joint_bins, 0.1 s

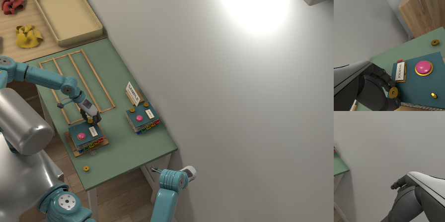R joints 74 83 -51 115 -107 77 -144, 467 -413 335, 0 0 -100, 100 -9 0, 72, tips 15 -12 123, 16 106 124, 6 44 74. L joints 71 51 -88 100 86 -41 -24, 468 166 87, 0 1 -100, -39 92 1, 25, tips 15 -27 124, 24 -67 125, 7 -67 125. Torso joints 331. Base. Camera -103 -664 1665, 47 33 -82, 70 -70 12

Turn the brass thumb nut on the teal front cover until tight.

128 128 128 128 128 128 128 190 128 128 128 128 128 128 128 128 128 107 128 151 140 86 113 179 65 128 128 128 128 128 128 128 128 128 128 128 128 128
